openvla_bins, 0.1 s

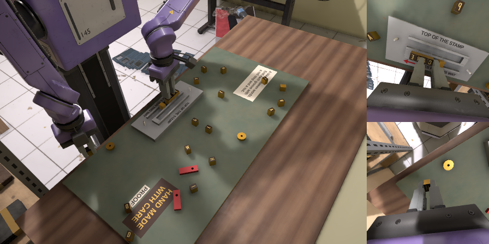R -262 76 758, 5 62 78, 85 -44 29, 13. L -49 -99 892, 8 65 76, -50 69 -53, 19. Camera 687, -8 -64 -76

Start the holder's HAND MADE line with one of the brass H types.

145 118 135 129 121 123 16 144 115 139 126 111 110 51
